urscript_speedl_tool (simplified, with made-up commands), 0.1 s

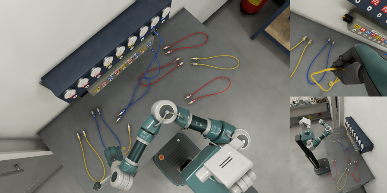R -170 1052 -64, -9 100 -5, -43 1 90, 0, tips 16 47 122, 27 48 125, 5 43 122, -10 43 56, -22 42 51. Base. Camera 1322, 0 97 22, 100 0 0

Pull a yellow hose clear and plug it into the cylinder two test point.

speedl(in_tool([0.000, 0.000, 0.000, 0.00, 0.00, 0.00]), a=5)
rq_move(255)
set_thumb([0.000, 0.000, 0.000])
set_index([0.000, 0.000, 0.000])
set_middle([0.000, 0.000, 0.000])
set_ring([0.000, 0.000, 0.000])
set_little([0.000, 0.000, 0.000])
set_base([0.000, 0.000, 0.00])
